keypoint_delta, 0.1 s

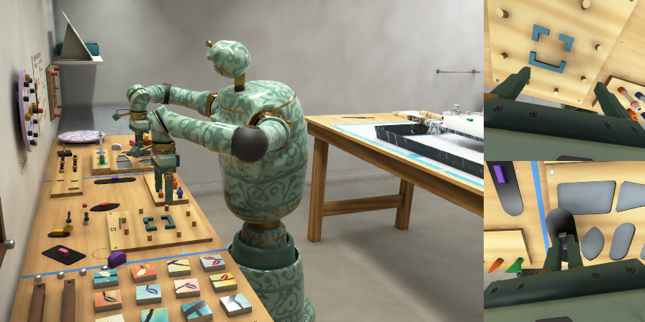R -395 469 1719, -2 100 -1, -49 0 87, 11. L -216 462 1227, -1 100 -1, -40 0 92, 110. Base. Camera 557, 1 28 96, 100 -3 0

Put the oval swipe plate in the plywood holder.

R499507566494501510508501494 L500500500500500500500500500 B500500500
